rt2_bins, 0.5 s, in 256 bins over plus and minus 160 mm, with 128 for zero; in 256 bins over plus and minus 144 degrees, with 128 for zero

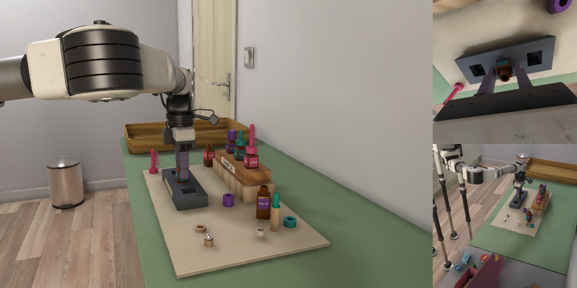R 650 236 66, 0 0 -100, 28 -96 0, 40. Base. Camera 705 -551 355, 4 96 -27, 100 -4 0

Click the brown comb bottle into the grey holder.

0 131 138 169 128 128 128 149 128 128 128
